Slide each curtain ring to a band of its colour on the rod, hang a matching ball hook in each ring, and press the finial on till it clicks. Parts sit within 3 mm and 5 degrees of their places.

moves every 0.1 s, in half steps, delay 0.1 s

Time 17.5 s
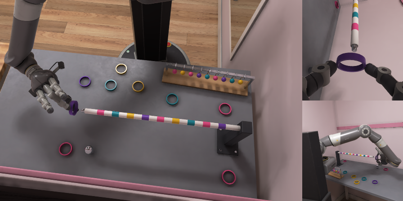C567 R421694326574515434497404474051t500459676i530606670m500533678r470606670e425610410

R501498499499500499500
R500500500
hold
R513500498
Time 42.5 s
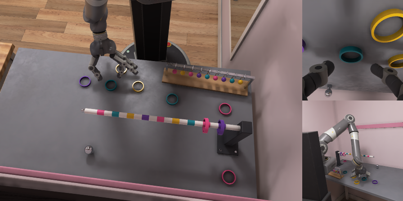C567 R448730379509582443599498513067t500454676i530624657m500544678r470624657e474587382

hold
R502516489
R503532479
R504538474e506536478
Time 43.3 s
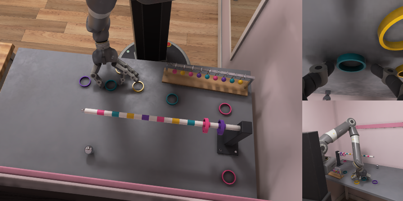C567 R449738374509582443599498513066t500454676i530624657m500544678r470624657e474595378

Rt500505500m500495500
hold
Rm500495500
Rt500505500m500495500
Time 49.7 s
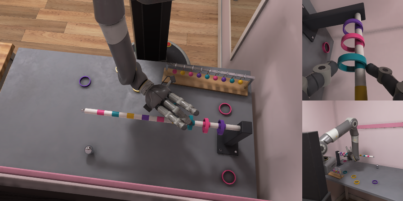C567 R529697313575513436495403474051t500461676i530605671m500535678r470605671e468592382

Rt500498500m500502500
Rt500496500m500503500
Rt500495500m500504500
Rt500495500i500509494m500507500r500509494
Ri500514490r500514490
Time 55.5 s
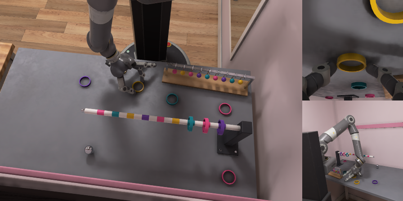C567 R481738371549582470554499584052t500459676i530621661m500535678r470620661e475588382

R499466499504504496500i500496503m500495499r500496503
R491458495508508491500i500496503r500496503
R484472491515516481500i500497503r500497502
R478486485519522474500i500496503r500496503
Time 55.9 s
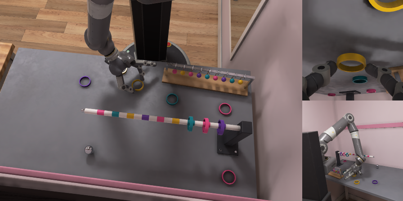C567 R480733371550581471557495582051t500459676i530616665m500533678r470616665e476583384

R475490483521526471500i500497502r500496503
R474486484523528469500i500499500r500496503
R472484483524528468500
R467482483523528469500
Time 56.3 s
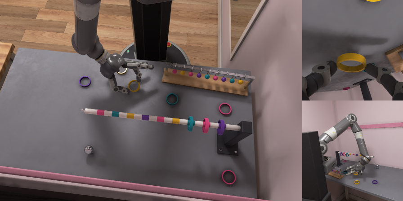C567 R475729367561574472568469567051t500459676i530609670m500534678r470611668e467585387

R464478483521528468500
R462474485521528468500
R457470485521530468500
R451466485520530467500
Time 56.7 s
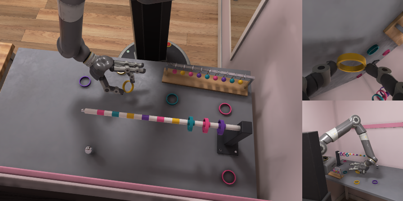C567 R467724364572563470569442544051t500459676i530608670m500534678r470610669e455590390

R448462485517528467500
R447460487517528467500
R444456487518528465500
R443452483518528465500
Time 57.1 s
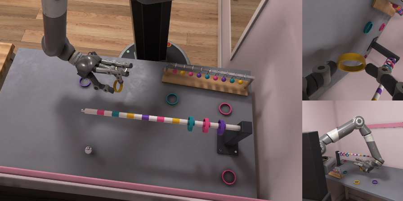C567 R456715360578549461558421519051t500459676i530608670m500534678r470610669e443593398

R439452477518530465500
R438454467518528465500
R436456455515528465500
R435460441515526465500
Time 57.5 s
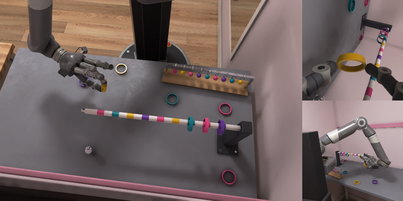C567 R441703354580532449534406493051t500459676i530608670m500534678r470610669e430596410

R436464428515524465500
R441470419514522470500
R448476415511518473500
R458482418509514478500
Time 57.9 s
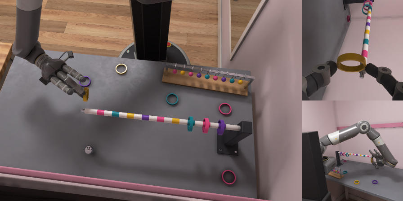C567 R428696340577521440510403479051t500459676i530608670m500534678r470610669e425603414

R470490435505510486500
R484494458502506491500
R495498482
R500500497499502499500
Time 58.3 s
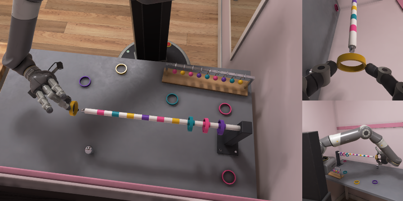C567 R421693326575515436497404474051t500459676i530608670m500534678r470610669e423612413

hold
R501500501500502500500
R501500499
hold
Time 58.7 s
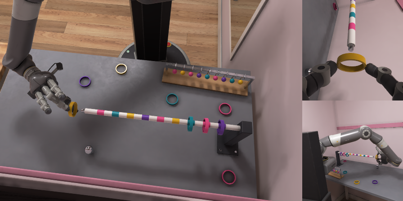C567 R421693325575514435496403474051t500459676i530608670m500534678r470610669e423612413

hold
R527502497
R554502495500498500500
R579500491
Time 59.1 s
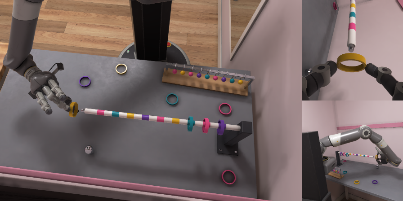C567 R425693325575514435496403474051t500459676i530608670m500534678r470610669e425609411

R593500490
R607500489
R614500488500498500500
R615500486
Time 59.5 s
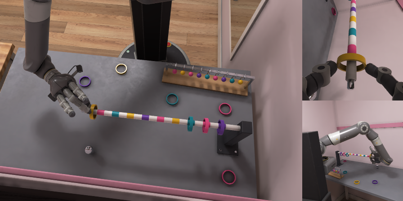C567 R446693322575514435496403474051t500459676i530608670m500534678r470610669e433600405

R615500486
R615498486
R614500488
R614500488e552476466
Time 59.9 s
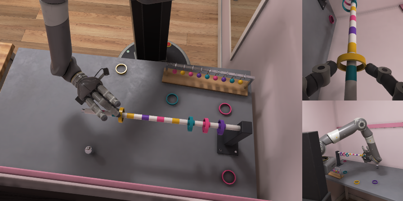C567 R469693319575514436496403474051t500459676i530608670m500534678r470610669e440595400

R615500486e552480466
R615500486
R613500489
R600504491
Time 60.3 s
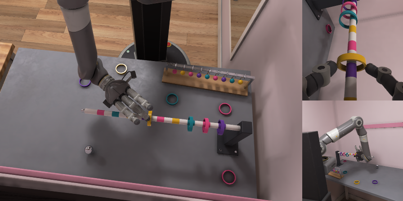C567 R495693316575514436496403474051t500459676i530608670m500534678r470610669e450591393

R585510493
R558516499
R531518501
R513512504
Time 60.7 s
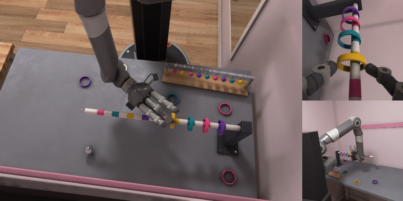C567 R514695315575514436496403474051t500459676i530608670m500534678r470610669e457592388

hold
R500500500
hold
Rt500503500i500505497m500495499
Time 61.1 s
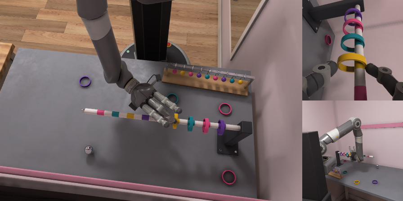C567 R515697315575514436496403474051t500460676i530608670m500534678r470610669e457593387

Rt500501500i500502499m500498500
Rt500499500i500499500m500501500
Rt500498500i500498501m500502500
Rt500496500i500498501m500503500
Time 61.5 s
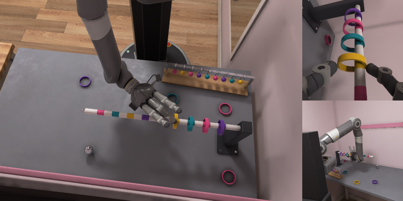C567 R515697315575514436496403474053t500459676i530608670m500535678r470610669e457593387

Rt500495500i500497502m500504500
Rt500495500i500507495m500508500r500507495
Rt500497500i500513490r500510492
Ri500514490r500509493
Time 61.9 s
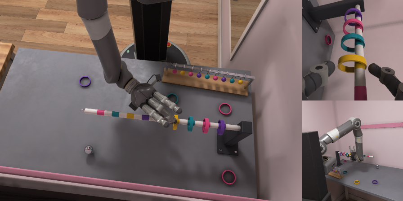C567 R515697315575514436496403474063t500455676i530610669m500541678r470614666e458593387

Ri500511491r500505496
R499500504r500505496
R496500526i500504497r500505496
R495498547503502500500r500505496
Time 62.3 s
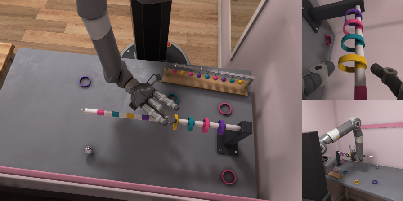C567 R515697316575514436496403474067t500454676i530623659m500544678r470620661e457593387

R513488542514512502500
R538480527524520503500
R556476510534526504500
R559474500538530505500e590406526
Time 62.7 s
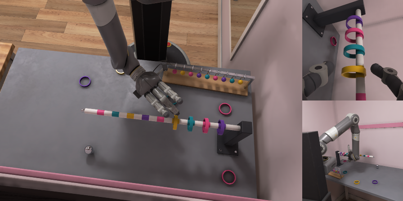C567 R519695323568524430494408462067t500454676i530624657m500544678r470624657e460584391

R558474496540530507500
R555474496541528508500
R545472495543526509500
R539472493543526509500
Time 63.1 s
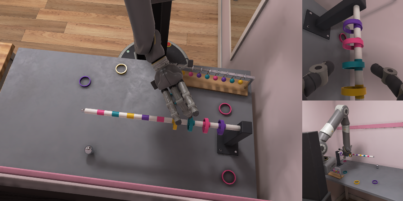C567 R531689322550549429486423437067t500454676i530624657m500544678r470624657e480564398

R532472491543524509500e575442560
R528474493541522508500e563456552
R522478496539522511500
R517484499535520513500
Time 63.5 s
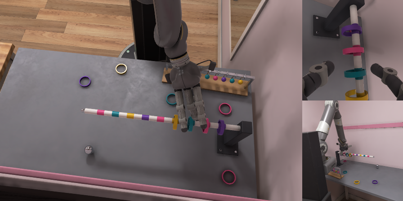C567 R538684321535573441477445419067t500454676i530624657m500544678r470624657e496551411

R519484503533520514500
R533486514533522520500e524498503
R555490529532524524500e555500496
R580496543532524524500
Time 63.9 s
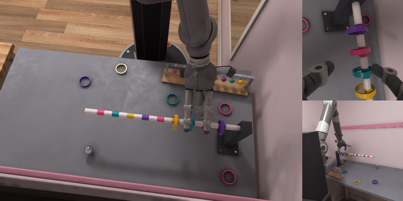C567 R544681324516589458468464412067t500454676i530624657m500544678r470624657e499549414

R590504552532522521500
R595514559530518511500
R598522562527516503500
R597532556524518500500
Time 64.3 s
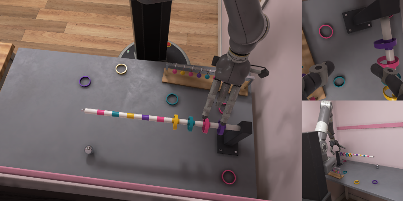C567 R564683336501598478457480412067t500454676i530624657m500544678r470624657e513552410

R590550544526522502500
R570576521526528507500e559576429
R547598499526534513500
R526608486525536517500e582606434
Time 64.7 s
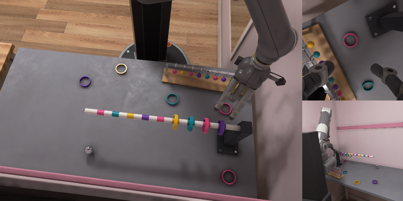C567 R582696344494600498441494420067t500454676i530624657m500544678r470624657e525563399

R515608481524534519500e590608452
R510600480521532516500e572612457
R503592479519530515500
R498574482515524511500
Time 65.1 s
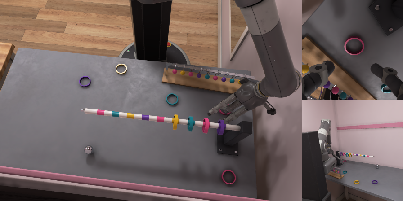C567 R585719340482597519422498438067t500454676i530624657m500544678r470624657e543588386

R499554486509516508500
R500526492504508504500
hold
hold
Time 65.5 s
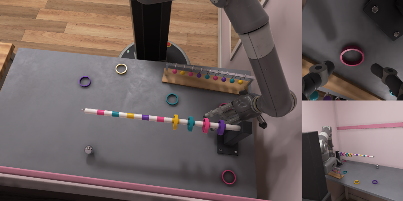C567 R584729338480594528416498447067t500454676i530624657m500544678r470624657e548606380

hold
hold
hold
R496518504
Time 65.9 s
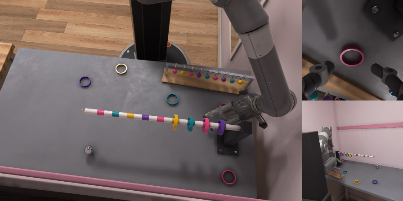C567 R584729338480594528416498446067t500454676i530624657m500544678r470624657e548606380

R493536510
R492544512
R492538509
R495524506
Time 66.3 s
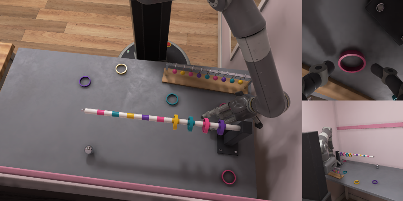C567 R583737340480594528416498446067t500454676i530624657m500544678r470624657e548609380

hold
hold
Rt500505501m500495500
hold
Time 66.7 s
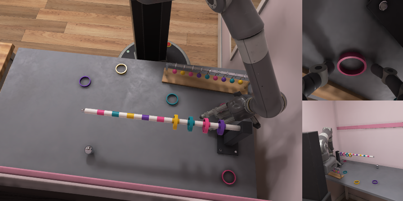C567 R583738340481594528416499446066t500454675i530624657m500544678r470624657e548610379

Rt500505500m500495500
Rt500505500m500495500
Rt500505500m500495500
Rt500505500m500494500
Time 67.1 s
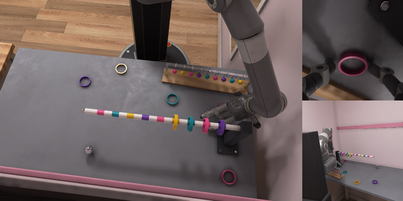C567 R583738340481594528416499446057t500457676i530624657m500537678r470624657e548610379

Rt500505500m500494500
Rt500506500m500494500
Rt500501500m500498500
Rt500504499i500498502m500495498r500497502
R492490500t500505499i500494505m500494498r500494505
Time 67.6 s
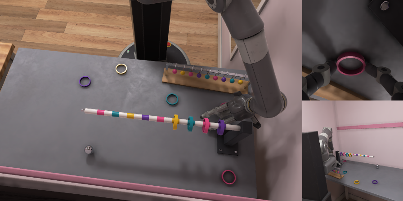C567 R583738340481594528416499446052t500458676i530624658m500533678r470624658e548610379

R485466502496496502500t500506499i500493506r500493506
R465456509493486499500i500493505r500492506
R431470519490470496500i500493505m500494499r500492506
R405486524488460495500i500493505r500492505
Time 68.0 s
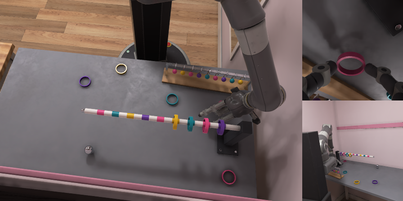C567 R577732342479595523420497440050t500459676i530616664m500532678r470615664e545601381

R394488525488456495500i500492505r500492505e446418518
R395486520491452498500e448432518
R397488515497450503500i500495503r500496503e460448517
R397492506500454508500e469464513
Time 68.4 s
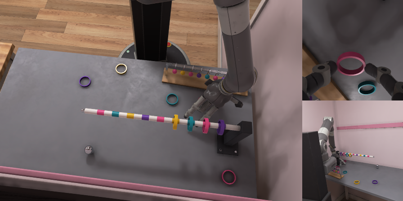C567 R551729346476597506451494413050t500459676i530607670m500533678r470607670e532581386

R393496502502458513500e478476510
R387500502504466517500e483484506
R386504504502474518500e487492502
R386506504501480514500
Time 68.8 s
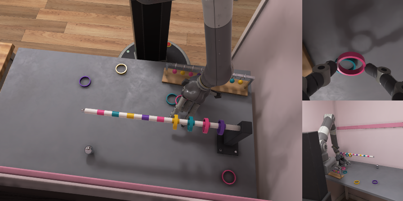C567 R529729347467594501475492404050t500459676i530606671m500533678r470606671e528577387

R384508505499486510500
R383508507500484506500
R383506507504472501500
R388504507507464498500
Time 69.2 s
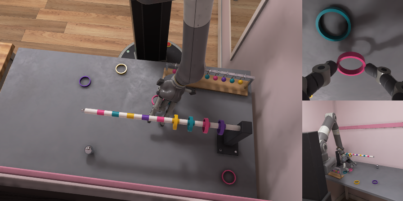C567 R503730348462592496490492401050t500459676i530606671m500533678r470606671e523575387

R395502505508462497500
R417506502507466495500
R445518501506476497500
R472528501504486498500
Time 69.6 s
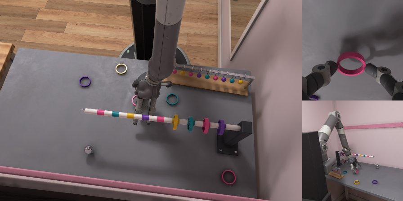C567 R482732349466594491517497402050t500459676i530606671m500533678r470606671e512573387

R490532499e506526481
R499526499e513522485
R500512500e510510492
Re504502498
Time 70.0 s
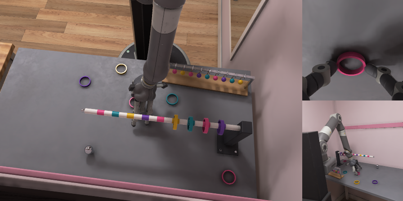C567 R480738349467594492521499402050t500459676i530606671m500533678r470606671e512579383

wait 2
Rt500502499m500497499
Rt500501500m500499500
Rt500498500m500501500
Rt500497500m500503500
Rt500496500m500504500
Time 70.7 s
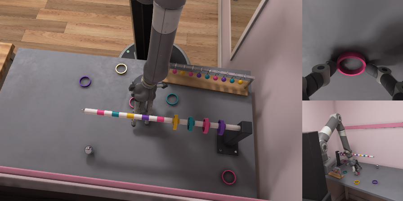C567 R480738349467594491521498402053t500458676i530606671m500534678r470606671e512579383

Rt500492500i500505497m500510500r500505497
Rt500494500i500512492r500512492
Ri500514490r500514490
Rt500501500i500512491r500512491
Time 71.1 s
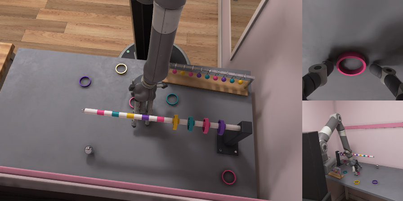C567 R480738349467594491521498402067t500452676i530614666m500543678r470613666e512579383

Ri500508494r500508493
R500496500499500504500
R501490501496500510500i500502498r500502498
R504490501495500517500r500505496
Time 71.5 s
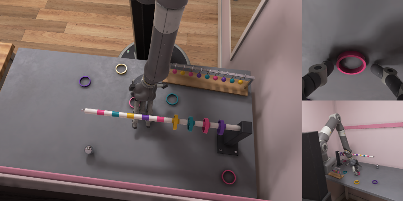C567 R480737349465593491521498402068t500453676i530623658m500544678r470620661e514579383

R504496501495500523500i500502498e575520504
R504500501497500524500i500504497r500503497
R503502500497500521500
R503506500495500517500i500502498
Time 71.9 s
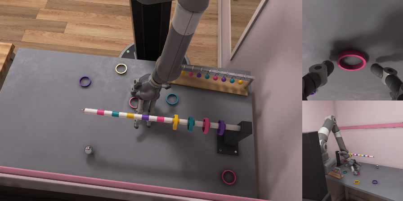C567 R480736349451586488521499402068t500453676i530624658m500544678r470624657e528582384

R503514500498500511500
R500512500499500507500
R500506500
hold
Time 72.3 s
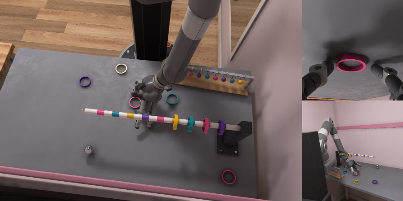C567 R480738349444582487521499402068t500453676i530625657m500544678r470624657e537588383

hold
Rt500505500m500495500
hold
Rt500505500m500495500
Rt500505500m500495500
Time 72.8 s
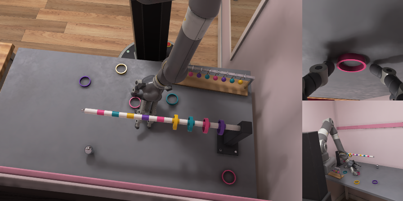C567 R480738349444582487521499402063t500455676i530625657m500541678r470624657e537588383

Rt500505500m500494500
Rt500505500m500494500
Rt500505500m500494500
Rt500505500m500494500
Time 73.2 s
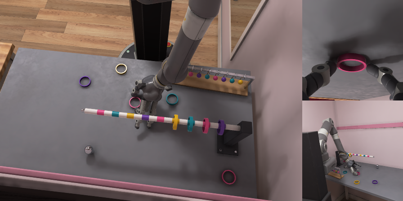C567 R480738349444582487521499402053t500459676i530625657m500535678r470624657e537588383

Rt500502500i500499501m500496499
Rt500504499i500494505m500494498r500494505
R500488500i500493506r500493506
R500460500500500497500t500506499i500493506m500493498r500492506
R500430508504502496500i500492506r500492506e460428532
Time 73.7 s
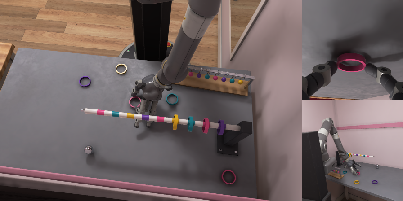C567 R480736349444582487521499402050t500460676i530619661m500533678r470619662e537587384

R501410520511504491500i500492506r500492506e430406544
R501400525515504487500r500492505
R501394528518504484500i500495503r500493505
R500390527519506485500
